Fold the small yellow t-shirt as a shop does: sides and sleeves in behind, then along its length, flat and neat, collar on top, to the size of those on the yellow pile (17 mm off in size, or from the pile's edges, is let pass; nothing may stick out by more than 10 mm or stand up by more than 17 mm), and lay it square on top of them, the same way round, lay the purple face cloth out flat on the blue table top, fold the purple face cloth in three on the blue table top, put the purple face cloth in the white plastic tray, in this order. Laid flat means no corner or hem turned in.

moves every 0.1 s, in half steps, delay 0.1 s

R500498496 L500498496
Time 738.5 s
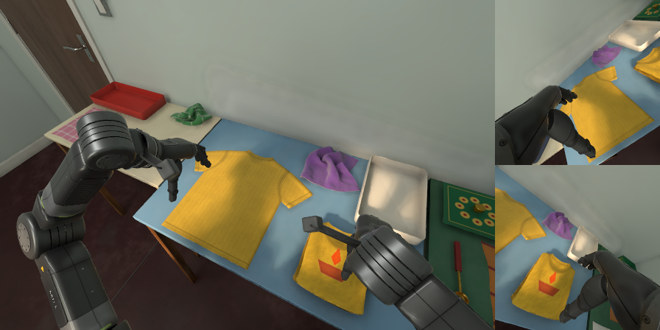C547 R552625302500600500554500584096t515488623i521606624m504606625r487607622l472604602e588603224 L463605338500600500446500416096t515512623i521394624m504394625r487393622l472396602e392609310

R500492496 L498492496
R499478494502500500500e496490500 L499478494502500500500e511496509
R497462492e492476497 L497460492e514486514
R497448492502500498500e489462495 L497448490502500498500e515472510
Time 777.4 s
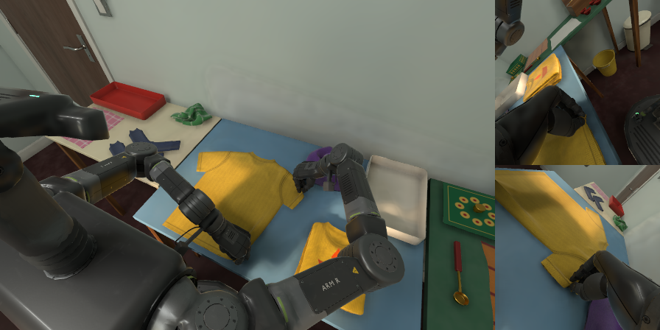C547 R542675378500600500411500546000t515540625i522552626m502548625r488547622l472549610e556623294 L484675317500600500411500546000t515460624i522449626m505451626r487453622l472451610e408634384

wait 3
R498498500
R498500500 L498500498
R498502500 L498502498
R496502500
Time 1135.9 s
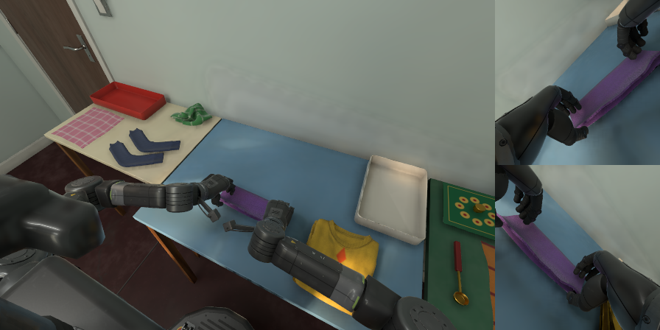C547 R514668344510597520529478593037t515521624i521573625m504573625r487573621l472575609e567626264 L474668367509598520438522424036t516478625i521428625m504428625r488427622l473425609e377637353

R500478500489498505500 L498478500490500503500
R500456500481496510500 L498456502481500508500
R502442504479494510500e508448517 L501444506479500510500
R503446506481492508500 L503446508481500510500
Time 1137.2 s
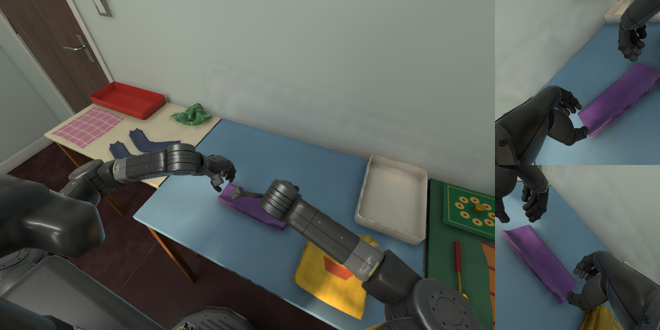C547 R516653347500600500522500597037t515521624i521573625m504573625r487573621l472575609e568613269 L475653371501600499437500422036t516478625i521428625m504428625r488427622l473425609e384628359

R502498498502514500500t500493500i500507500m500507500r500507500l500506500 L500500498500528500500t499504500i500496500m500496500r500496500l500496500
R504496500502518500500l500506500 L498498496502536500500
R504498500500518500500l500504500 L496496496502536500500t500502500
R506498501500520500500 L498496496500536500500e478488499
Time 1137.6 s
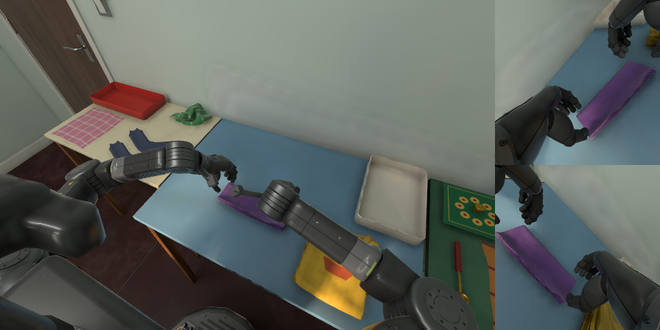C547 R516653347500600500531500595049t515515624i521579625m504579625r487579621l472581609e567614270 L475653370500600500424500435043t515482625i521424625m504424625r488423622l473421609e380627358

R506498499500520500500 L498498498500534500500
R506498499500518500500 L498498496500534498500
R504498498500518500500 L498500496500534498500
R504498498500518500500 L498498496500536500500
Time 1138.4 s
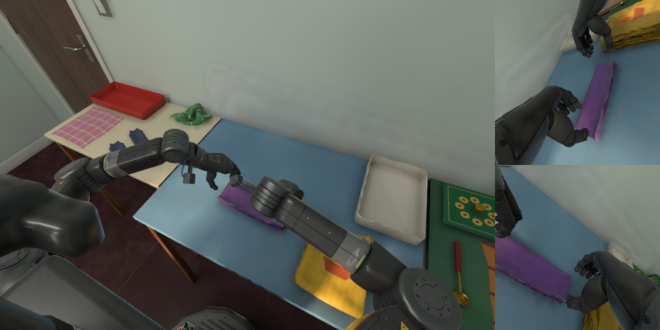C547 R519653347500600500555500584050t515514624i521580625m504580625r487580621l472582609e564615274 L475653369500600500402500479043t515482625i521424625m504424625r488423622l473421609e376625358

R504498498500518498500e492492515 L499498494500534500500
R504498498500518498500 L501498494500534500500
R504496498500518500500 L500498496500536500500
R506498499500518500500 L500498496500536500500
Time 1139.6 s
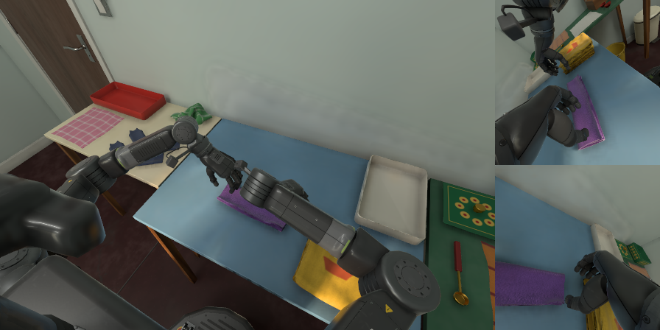C547 R522653348500600500580500560050t515514624i521580625m504580625r487580621l472582609e561613280 L475653368500600500410500544043t515482625i521424625m504424625r488423622l473421609e383625360

hold
hold
hold
R500504500e496524502 L500504498
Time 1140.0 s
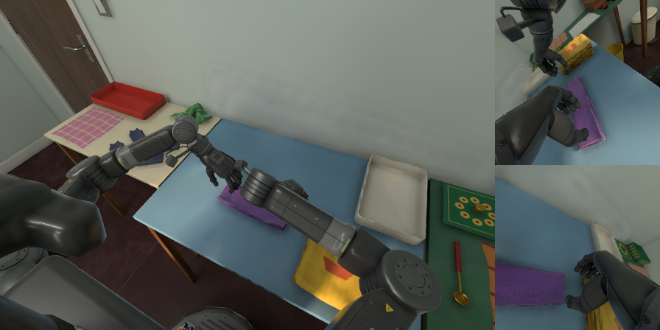C547 R522653348500600500580500560050t515514624i521580625m504580625r487580621l472582609e561613280 L475653368500600500411500545043t515482625i521424625m504424625r488423622l473421609e383625360

R500520500e490572503 L500520498e510538499
R500542498e483616506 L500540498500500502500e514572498
R502556498e481630508 L502554498e518592498
R502556498500500500500e493596509 L502554500e514588500
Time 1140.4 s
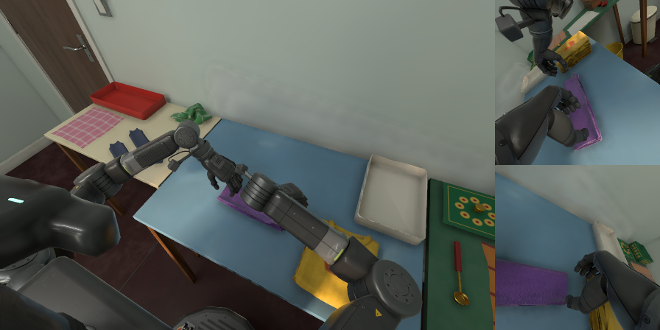C547 R522660348500600500580500560050t515514624i521580625m504580625r487580621l472582609e558632281 L475660368500600499411500545043t515482625i521424625m504424625r488423622l473421609e386637359

R500548498e507554513 L500548498e512580501
R498534496e516528516 L498534498e509570505
R498516496e516516518 L498516496e511556509
Re509504511 L498500498e509528505
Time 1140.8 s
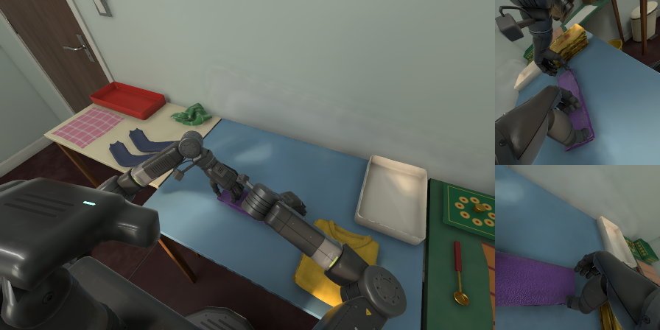C547 R522668348500600500580500560050t515514624i521580625m504580625r487580621l472582609e560640284 L475669368500600500411500545043t515482625i521424625m504424625r488423622l473421609e388651360

R500494498 L500494498502500498500
hold
L498502496500500500500
hold
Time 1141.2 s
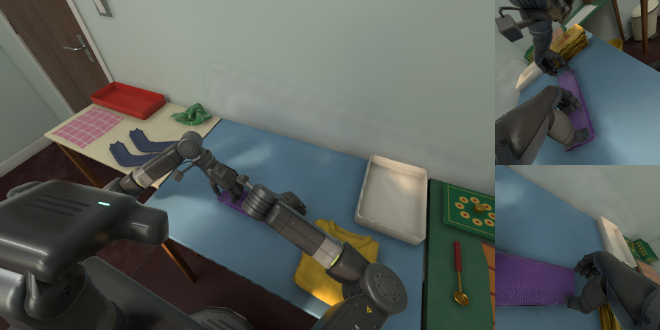C547 R522667348500600500580500560050t515514624i521580625m504580625r487580621l472582609e561640284 L475668368501600501411500545043t515482625i521424625m504424625r488423622l473421609e388652360

hold
R502506502 L504502502
R502510504e504492500 L508508503
R502516502e506488499 L506514503
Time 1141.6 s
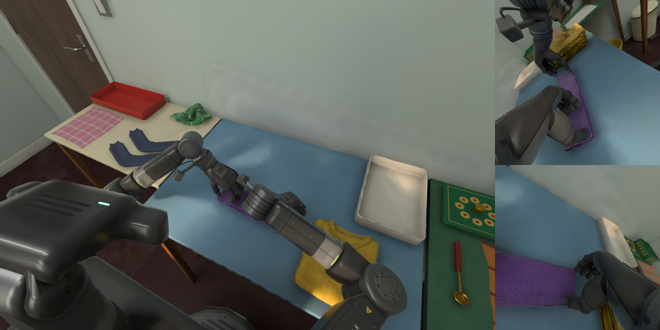C547 R522669349500600500580500560050t515514624i521580625m504580625r487580621l472582609e561640284 L475669369500600500411500545043t515482625i521424625m504424625r488423622l473421609e389652360

R500518498e506490497 L502518498
R498518496e504494496 L498518496
R497516494e504492496 L497516494
R498512496e504490498 L497512494
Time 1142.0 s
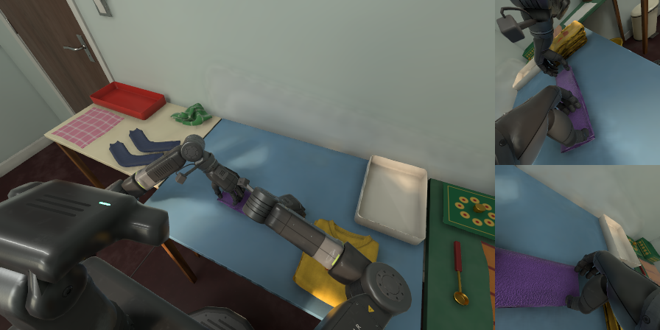C547 R522673348500600500580500560050t515514624i521580625m504580625r487580621l472582609e562638284 L475673368500600500411500545043t515482625i521424625m504424625r488423622l473421609e388654360

R498508496e504490498 L498508496
Re502494500
hold
Ri499499501
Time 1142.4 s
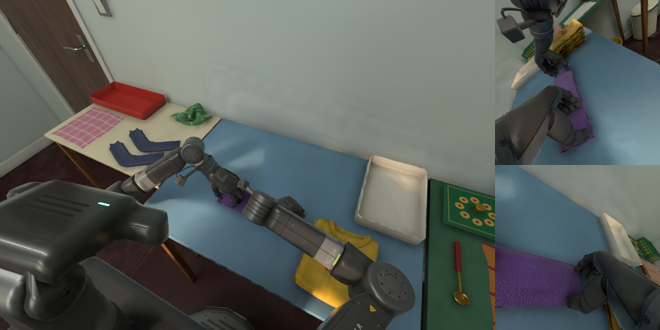C547 R522674348500600500580500560050t515514624i521579626m504580625r487580621l472582609e563636284 L475674368500600500411500545043t515482625i521424625m504424625r488423622l473421609e388654359

R500500498
Rt500500501 Lt500501500m500499500
R500502498 L500502498
R500504498
L500504498i500499500
R500504498 L498504498m500499501
R500506498i501500500
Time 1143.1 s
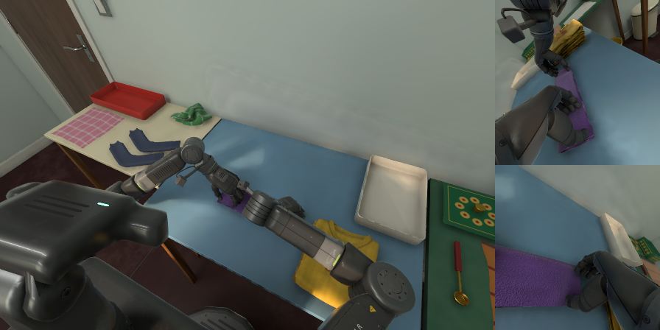C547 R522674348500600500580500560049t515515625i521579626m504580625r487580621l472582609e563637283 L475674368501600500411500545044t515483624i521424625m504424625r488423622l473421609e388655359

Rt499499500 L500504498
Li501499500
L500506498
R500506498t499499499i500501499
R500506498500500500500 Lt501501499
Ri500501500
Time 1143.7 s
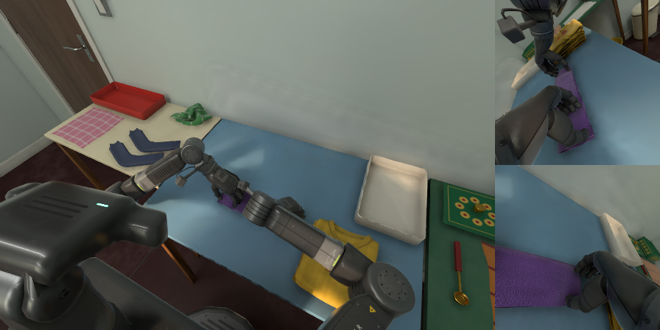C547 R522674348500600500580500560050t515514624i521579625m504580625r487580621l472582609e563637283 L475674368501600500411501545044t515483624i521424625m504424625r488423622l473421609e388655359

hold
Lm500498500
Lt501500501
hold
Rt500499501
Li500499501m500498501
R500502498t500498501i500503501m500501500r500501500l500501500 L498500498t500504501i500495501m500495501r500497500l500497500
R498488498e504482504 L498486498t500505500i500494500m500493501r500496500l500496500
R498470498e505460509 L500470498t500506501i500493500m500493501
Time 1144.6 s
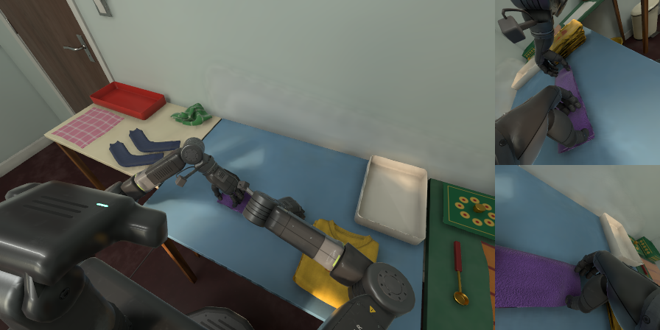C547 R522674348500600500580500560051t515514625i521579626m504580625r487580621l472582609e563636284 L475674368501600500411500545046t515483625i521423626m504422625r488422621l473419609e388655359

R498456498500506500500e502444514 L502456500500506500500t500505500
R494450499500510500500e496442520 L504450502500514500500t500501500i499500500m500499500
R487452505500514500500t500500499i500499499e487444529 L507452511500522502500t500499499i500502499m500502499
R483456508498518500500e480448534 L510458517500526502500i500503500
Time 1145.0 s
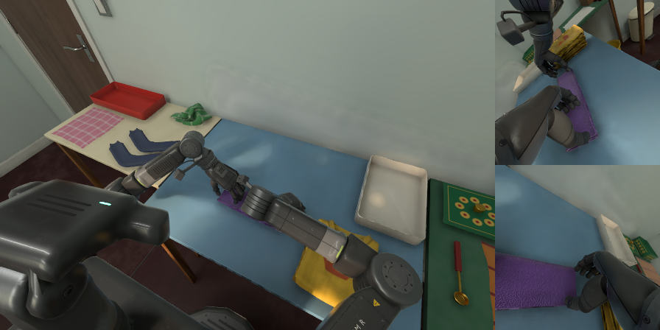C547 R521666348500600500583500556054t515512625i521582626m504580625r487580621l472583609e562625287 L476666369500600500413500550056t515488625i521418626m504417626r488419621l473417609e392650362

R483468510498520500500e476458533 L510470519500528502500t500499500m500502500
R483478510500520500500t500501500e476470529 L510480517500528500500
R485486508500518500500e477478525 L508486515500530500500m500501500
R485488506500518500500e477482524 L509490513500528500500
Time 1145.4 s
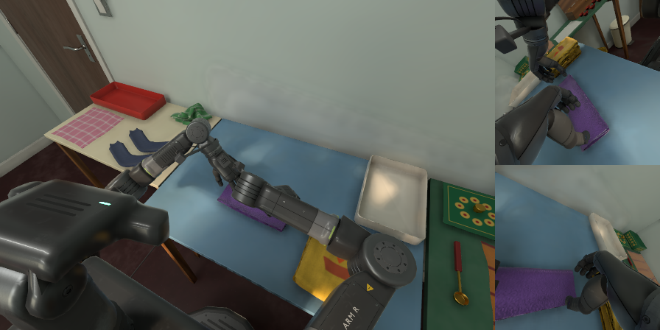C547 R518661351500600500590500544052t515513624i521580625m504580625r487580621l472583609e558618293 L478661373500600500425500566053t515487624i521420626m504419626r488419621l473417609e400645365

L505492509502518500500
R496498502
R500498500
hold
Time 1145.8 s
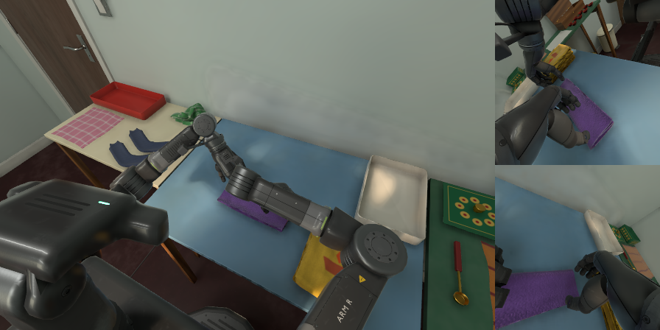C547 R516660352500600499592500538052t515514624i521580625m504580625r487580621l472583609e556617295 L479660375500600500432500574052t515487625i521420626m504420625r488419621l473417609e403643365

hold
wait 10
R502508496500502500500t500502500i500499500r500498500l500498500e502498498 L500510498i500501500m500501500r500504500l500504500
R507520495t500509499i500495500m500498500e507498495 L498520498t500494500i500504500m500502500
R509526493t500503500i500498500m500499500r500499500e507498493 L498528498t500498500i500503500r500502500l500502500
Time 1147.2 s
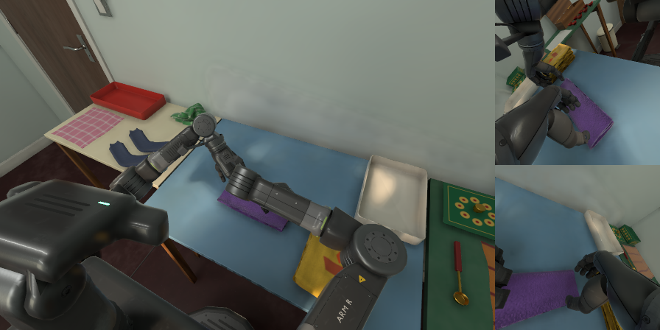C547 R517661351500600499593500538051t515515624i521580625m504580625r487580621l472582609e556616295 L479661374500600500432499574052t515487625i521420626m504420625r488421622l473419609e402644365

R507526495502500500500t501509499i500495500m500496500e505498495 L498526498t500496500r500501500l500501500
R503524494t500496500i500501500m500499500e502496496 L500526496t500488498i500507499m500505499
R500526496e500498500 L500526496498500500500t500498500i500502500m500501500
R500526498t500494501e498496502 L500524498t500502500i500499500m500501500
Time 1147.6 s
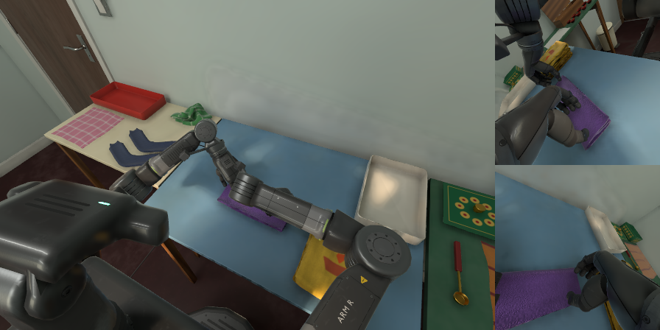C547 R518667351500600500593500538043t515519624i521577625m504578625r487579621l472581609e557616294 L479667374499600500432499574038t515478624i521426625m504424625r488423622l473421609e401647364

R500526498e498498502 L498526498
R500526498e498496502 L498526498
R500524498e498498504 L498524498
R500514498e498498504 L500514498
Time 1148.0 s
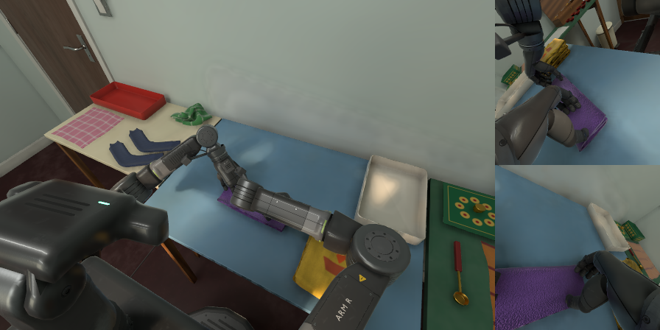C547 R518673351500600500593500538048t515515625i521578625m504578625r487579621l472581609e557615294 L478672374500600499432500574044t515482624i521424626m504423625r488423622l473421609e400650363

R500504498
hold
L500500498
hold
